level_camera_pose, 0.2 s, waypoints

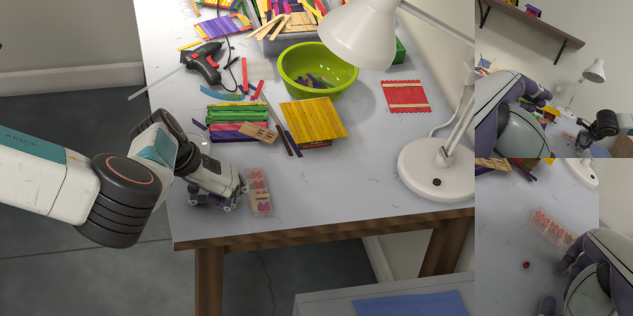R 4 1097 997, 0 100 0, 100 0 9, 15, tips 17 24 104, 17 71 105, 6 36 87, -9 32 78, -18 32 70. L -448 876 1128, 72 26 -64, -69 33 -65, 93, tips 15 10 122, 21 -103 119, 4 -105 123, -13 -106 119, -28 -102 98. Camera 1097, 3 70 71, 100 -4 0
R501774499500600500600500509015t500500500i500500500m500500500r500500500l500500500 L388719532572526436431533435093t500500500i500500500m500500500r500500500l500500500

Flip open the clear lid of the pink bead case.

R501772499506600501599494509024t499493503i499507500
